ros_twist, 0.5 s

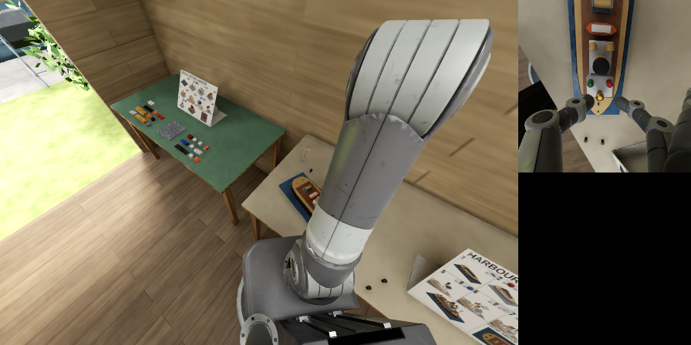R 311 -238 214, 3 -6 -100, 41 -91 7, 32, tips 0 -28 175, 30 123 159, 0 27 178, -30 124 158. Base. Camera 11 148 926, 57 -7 -82, -12 -99 0

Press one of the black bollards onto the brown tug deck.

twist: {linear: {x: 0.242, y: -0.004, z: -0.028}, angular: {x: -0.01, y: -0.01, z: 0.29}}
gripper: {position: 0.032}
thumb: {thumb_x: 0.000, thumb_y: 0.000, thumb_z: 0.000}
index: {index_x: 0.000, index_y: 0.001, index_z: -0.003}
middle: {middle_x: 0.000, middle_y: 0.000, middle_z: 0.000}
ring: {ring_x: 0.000, ring_y: 0.004, ring_z: -0.005}
cmd_vel: {linear: {x: 0.000, y: 0.000}, angular: {z: 0.000}}
